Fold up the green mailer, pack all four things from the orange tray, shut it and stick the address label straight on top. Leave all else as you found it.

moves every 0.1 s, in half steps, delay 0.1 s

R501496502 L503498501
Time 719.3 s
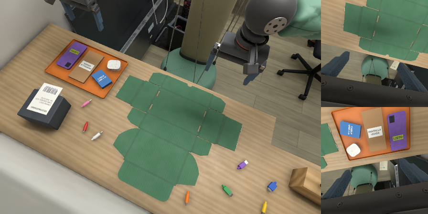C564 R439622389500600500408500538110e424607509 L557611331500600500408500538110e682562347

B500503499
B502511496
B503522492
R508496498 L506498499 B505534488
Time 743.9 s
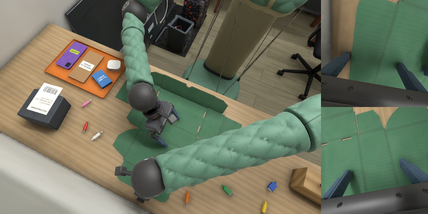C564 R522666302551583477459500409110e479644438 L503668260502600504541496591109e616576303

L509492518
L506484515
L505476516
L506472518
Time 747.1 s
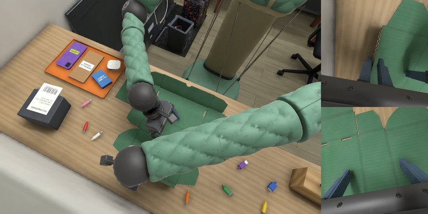C564 R522666302551583478459500409110e479644438 L494658266503600506541493591014e609572306

hold
hold
hold
hold
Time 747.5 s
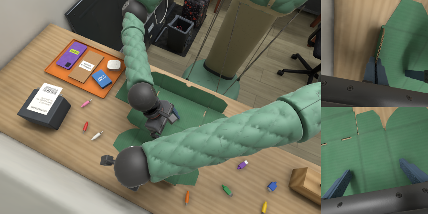C564 R522666302551583478459500409110e479644438 L494659267503600507541492591002e609573306

R495490514500502503496
R483462530500502500484
R463456555499500498500
R453472575498500497488 L502500503496500501500
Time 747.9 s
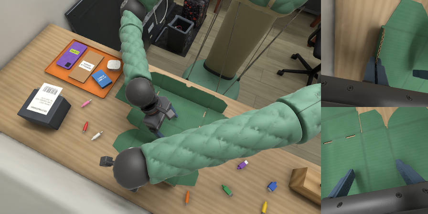C564 R519662306551583477459500409094e477644441 L494659266503600508541492591002e609572306

R447490589496500495500
R447492587496500495488
R445494586498500494500
R446496585498498494488
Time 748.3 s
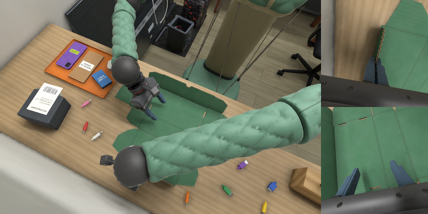C564 R507660325554581475459499409070e468642463 L494658266502600507541493591002e610572305

R446496588498500494500
R446498585498500494490
R451508579498500494500
R455520571498498494500
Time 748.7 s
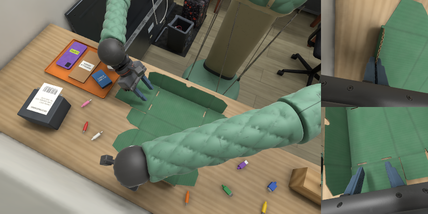C564 R495661343557578474459500409048e464639482 L494658266502600507541493591002e610572305

R477524542
R492522516
R503518500
R503514500
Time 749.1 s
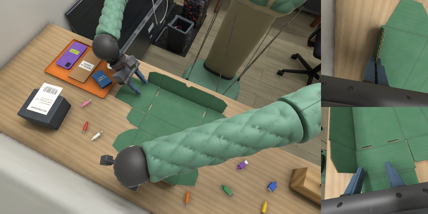C564 R492665348559577474459500409048e464639488 L494658266503600507541493591002e610572305

R503516500
R501516502 L504494502
R501518502 L505456504502500499500e480486510
L508412507505500496500e485462504
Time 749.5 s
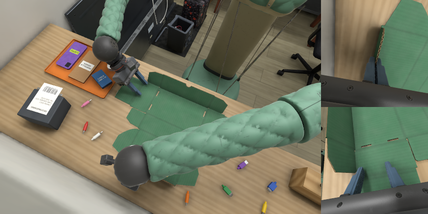C564 R492666348559576474460500409048e464640488 L494656267502600507541493591002e610570305

L510384517509500496500e492452499
L516384531511500494500e505456496
L521388542509500496500e511452492
Re506508491 L525396554508500497500e522456489
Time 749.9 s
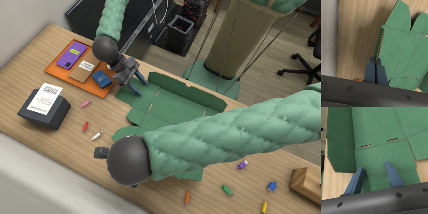C564 R492666348560576473460500409048e464640488 L497634272506599513540485590002e614559302

L531404564e531456484
L538416574e537460483
L541422585
L544434592
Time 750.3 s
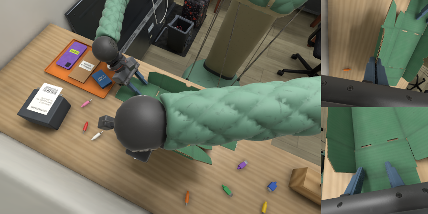C564 R492666348560576473459500409048e464641488 L503618284506599514540484590002e622550298

L545448597500500500500e536476488
L547458600494500502500e542472489
L548472601485500506500e540470490
L548484601477502510500e537470493
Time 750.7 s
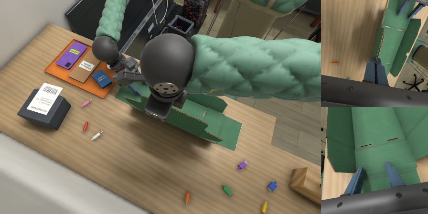C564 R492666348560576473459500409048e464640488 L511609304504599510540489591002e634542295

L547494600474502512500e528466497
L547504600471502512500e516468501
L546514598470500513500e507474502
L545524597470500513500e494482505
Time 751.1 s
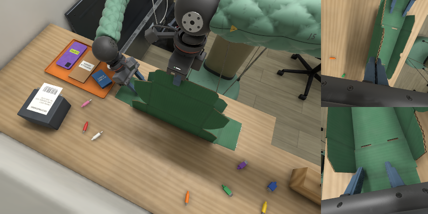C564 R492666348560576473460500409048e464640488 L521610326493599486540515590002e642532294

L544536592470500513500e480488507
L543544591470502513500e467496510
L541552585471502512500e452508513
L540562580471500512500e442516516
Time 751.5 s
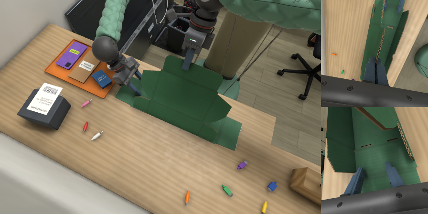C564 R492666348560576473460500409048e464640488 L529619344483592464537539584002e637530296

L534564569473500510500
L530560557476500511500
L519534533486500505500
L511512514
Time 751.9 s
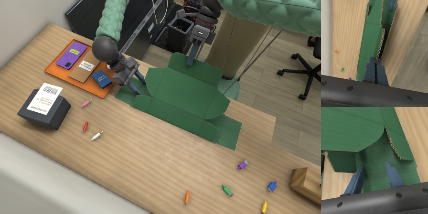C564 R492666348560575473460500408048e464641488 L534630355476583449533556576002e627533298

hold
hold
hold
hold
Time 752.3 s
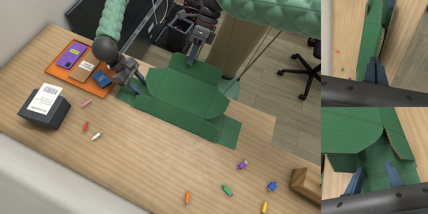C564 R492666348560576474460500408048e464641488 L534631356476582449533557576002e624534299

hold
L493470478514502492500
L480442450525502486500
L475428429534500485500
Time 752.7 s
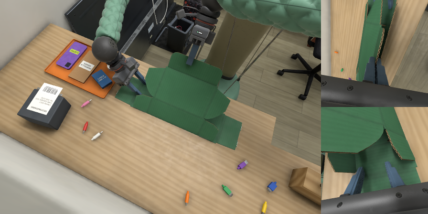C564 R492666348560575474460500408048e464641488 L533627353479586453535552578002e626533299

L470434423534500485500
L467444420532500486500e543496488
L465450416529500486500
L463458410530500487500
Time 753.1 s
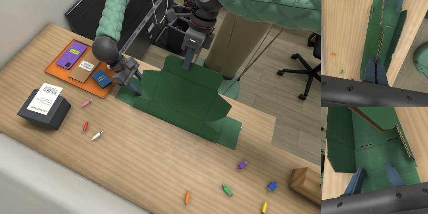C564 R492666348560576474460500408048e464640488 L526615338488596474539529588002e639529295

L463468410530500487500
L461476407532500486500
L459484405532500486500e473538500
L461494407529500486500e461540504
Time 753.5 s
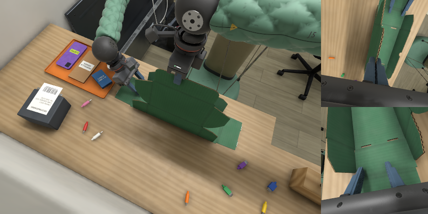C564 R492666348560576474460500408048e464640488 L517608318499600499540502591002e640535294

L461504407528500487500e449546508
L461514407530500487500e437558512
L462522409530500487500e424556519
L465528416529500488500
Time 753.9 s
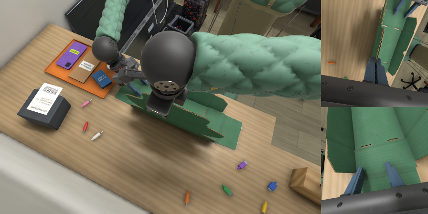C564 R492666348560576474460500408048e464640488 L509610299509598520539478589002e630543296

L470530430523500490538
L483520460514500495500
R503518500501502504500 L495508486
hold
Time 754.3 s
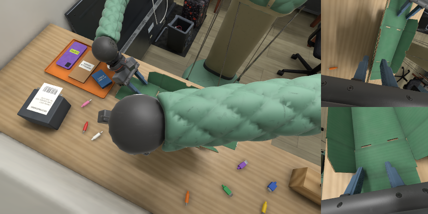C564 R492666348560575474460500408048e464640488 L504614289514594531538466586040e621550299

L504490499498500501516
L503452500
R504512499 L510416503e494460505
R516486491503502508500 L541430515494500505500
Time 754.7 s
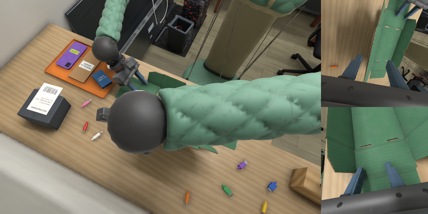C564 R492666348560576474460500408048e464640488 L505606289513594530538467586056e622546298

R533458478506502515500 L578472527489500508495
R561456457510502523500 L601500532486500511500
R578474444511500529506 L606502536487498512489e610494470
R589496441513500530500 L599514543487498512500e600498478
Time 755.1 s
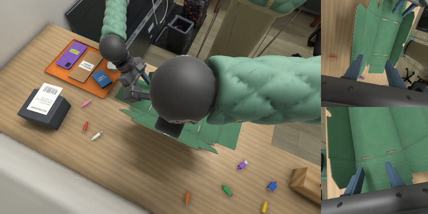C564 R502661340549585478459500409048e464639476 L522603295506598521540478589045e646540291

R588502444510500527528 L589528549490500510493e585510484
R591510447508500517500 L579542556493500508500e570524487
R588516454 L572550556495500506492e567528490
R558520474 L570558557495500506500e557530493
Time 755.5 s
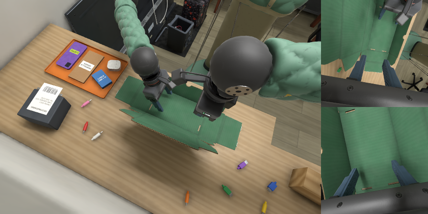C564 R520663329537591484459500409076e469642458 L538611306500599514541487590030e664542289

R526520491 L570558557495500506493e558532494
R504518502 L569556559498500507500e556536495
R502514503 L569554559498500507492e553532498
R500514503 L570556557495500506500
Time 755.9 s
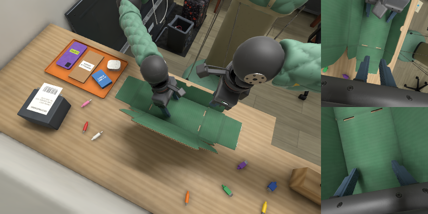C564 R523667328537591483459500409075e471644457 L553623317495599511541492591015e678546288

R501516502 L570556557495500506494
R501518502 L570556557496500508500
L566556555498500507492
L569558556496500505500e548536504
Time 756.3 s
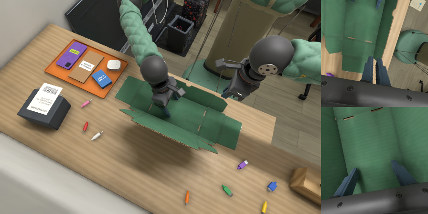C564 R523667328538591483459500409076e471644457 L565633327490599508541497591000e687551288

L564552552496498505500e542526503
L539532536e525518504
L515512514498500501500
L498496501
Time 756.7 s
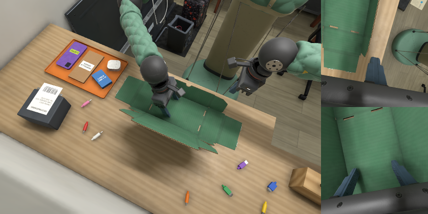C564 R523667328538591483459500409076e471644457 L576642336487599506540500592000e696556289

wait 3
L500498503
hold
hold
L498498501
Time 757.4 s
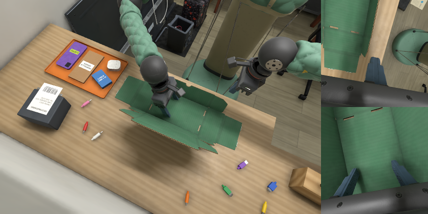C564 R523667328538591483459500409076e471644457 L575642336487599505541500591000e696556289

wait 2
L497540510
L492584516500498500500
L490610520e462568499
L490602513e467558500
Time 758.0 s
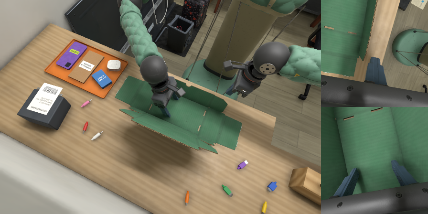C564 R523667328538591483459500409076e471644457 L574653337487599506540500592000e692565289

L492562489
L495518456
L495492436
L492490439
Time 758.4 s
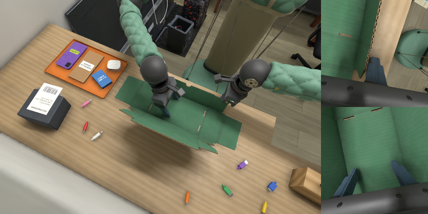C564 R523667328538591483459500409076e471644457 L573664334487599505540500592000e691569289

L475488449
L454484462500498500500e464492495
L439484478e442490493
L433488490
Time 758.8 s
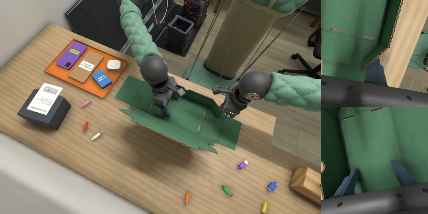C564 R523667328538591483459500409076e471644457 L568662324487599506540500592000e689567289

L432496503
L440502513
L452508526
L465512533
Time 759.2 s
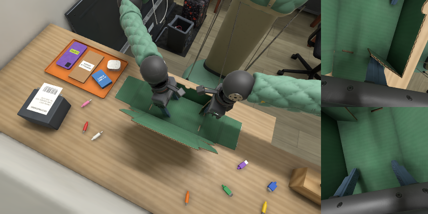C564 R523667328538591483459500409076e471644457 L553662324488599506539500592000e674568288

L479514538
L486512535
L492508526
L496502508500500503500e488502501
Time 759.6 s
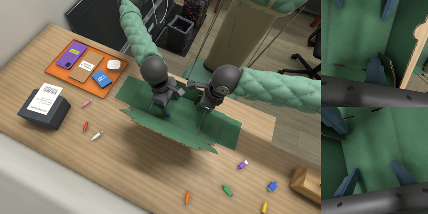C564 R523667328538591483459500409076e471644457 L549665330487599505539500592000e668571288

L501492464503500508500
L507484425505500514500
L525484406509500518500
L544486412508500521500
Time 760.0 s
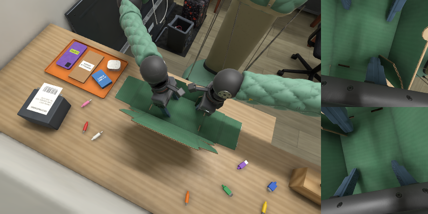C564 R523667328538591483459500409076e471644457 L549664324483598507539500592000e674570288

L567490423507500520500e614506510
L574494442506500515500e602506514
L550496467504500509500e563506511
hold
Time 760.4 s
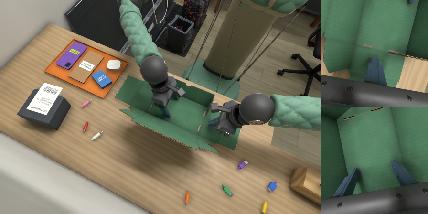C564 R523667328538591483459500409076e471644457 L560662308470595513539500592000e696571290

hold
hold
hold
L501498502
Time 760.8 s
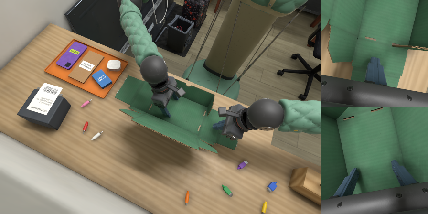C564 R523667328538591483459500409076e471644457 L563662306469594513539500592000e700571291

hold
L501500502
hold
hold
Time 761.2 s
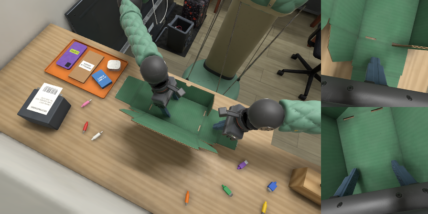C564 R523667328538591483459500409076e471644457 L563662306468594513539500592000e700571291

L500496503
hold
L509498486498500504500
L527498455494500512500
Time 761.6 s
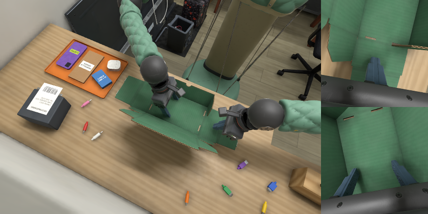C564 R523667328538591483459500409076e471644457 L563662306468594513539501592000e701571291

R501518502 L525498426489500518500
L499498411484500519500e519508506
L471500407482500516500e483510498
L455500404481500512500e464508492
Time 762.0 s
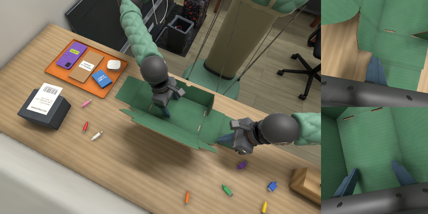C564 R523667328537591483459500409076e471644457 L565662291458590506539512591000e708572293

L450502433491502514500
L446504478504506525500
L464504529508506527500
L499504566507504520500
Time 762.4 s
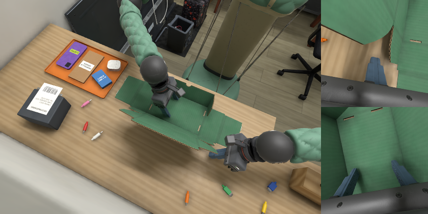C564 R523667328538591483459500409076e471644457 L555664282444583505539521590000e705578293

L520498580503502510500e527514510
L521492574500500503500e516502505
L507482562496498495500e493492498
L493480558492496486500
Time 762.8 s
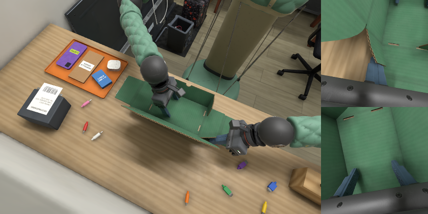C564 R523667328537591483459500409076e471644457 L558663294441581506538521590000e710578294

L478476554489494478500
L464476552487494472500
L455482546483492470500
L449490535478492471500
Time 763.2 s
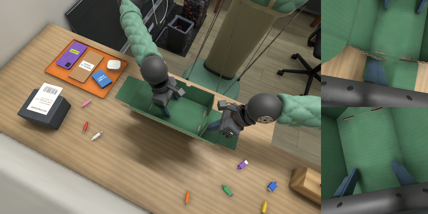C564 R523667328538591483459500409076e471644457 L552658306457590495538523589000e695574290

L448500521475492476500e378484486
L451510504472492479500
L451518491470490483500
L455526483470490487500
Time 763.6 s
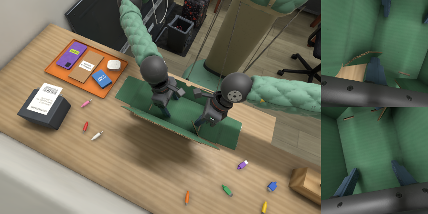C564 R523667328538591483459500409076e471644457 L542660307471593475537534586000e673572288

L466522485477494492500
L483512490488498497500
hold
hold
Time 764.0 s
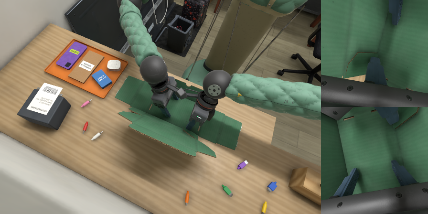C564 R523667328538591483459500409076e471644457 L537664305475590465536542583000e665573289

hold
L505492516507502502500
L511486532515504504500
L514480539521504504500
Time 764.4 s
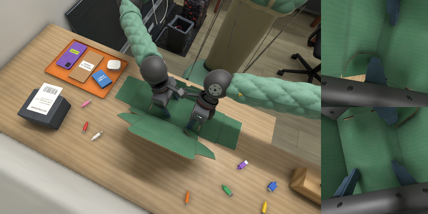C564 R523667328538591483459500409076e471644457 L538662308474592470536539585000e667573289

L511482542522504503530
L502490553528506507500e520510500
L488500561534506512540e514520502
L479508556537506513540e511534504
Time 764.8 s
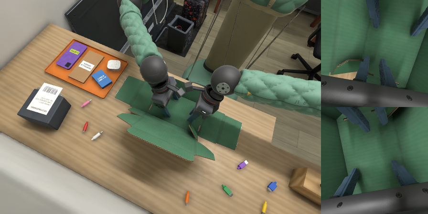C564 R523667328538591483459500409076e471644457 L539660316469594485538526589034e671573289

L474510539538506511535e505540506
L478512521536504508500
L484510509532500506500
L492514503520500503500
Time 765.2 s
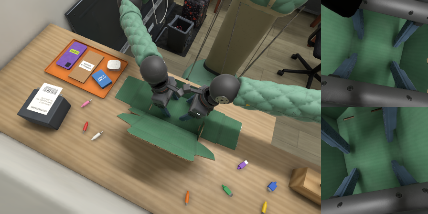C564 R523667328538591483459500409076e471644457 L534663323463592513539503592076e673581290

L497518502
L500518503
L501516502
L501514502
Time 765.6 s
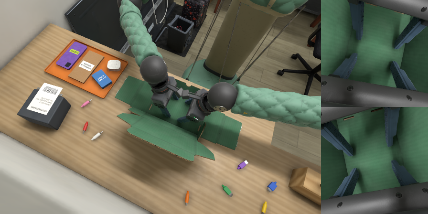C564 R523667328538591483459500409076e471644457 L533667324462591516539500592076e673584290

R501514502500500503484 L501518502
R500490503500498503500
R491464504501498502460
R457462512500498500469 L501518502
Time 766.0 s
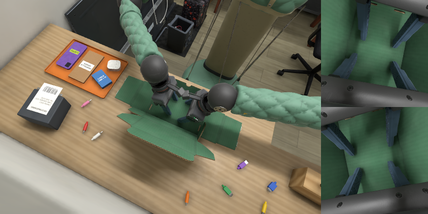C564 R522664328537591484460500408038e470643456 L533667324462591516539500592076e674584290

R422480526498498501462
R401496534
R398498534500500500500
R395498533
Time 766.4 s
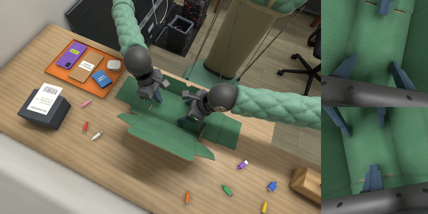C564 R507662333537591484461499408000e465639462 L533667324462591516539500592076e674584290

R400498527500500500500
R403498510494500502500
R410498490488500507500
R427500455482500509500
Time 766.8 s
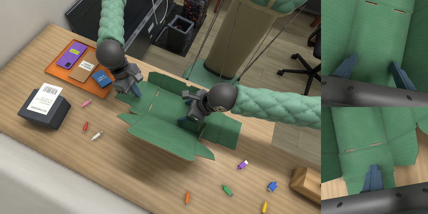C564 R486662337537591481461497408000e460633471 L533667324462591516539500592076e674584290

R445498423479500508500
R458500404480500507500
R468500404481500504500
R503502430483498490500
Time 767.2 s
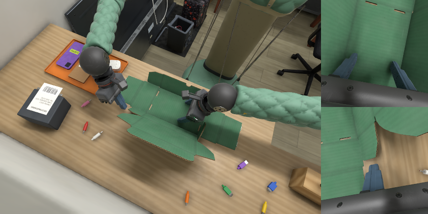C564 R474662322533589469461483409000e461633465 L533667324462591516539500592076e674584290

R535502464483496478500
R553504518488496477500
R550500557492498486500
R543494568
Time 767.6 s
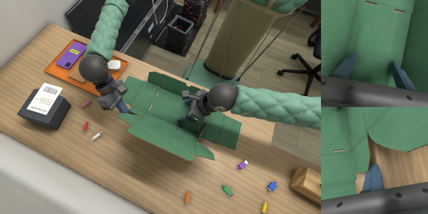C564 R481663320545581462461479410000e465638466 L533667324462591516539500592076e674584290

R539488556500500503500
R543482538504502512500
R548478527507504520500
R559476516509506526500
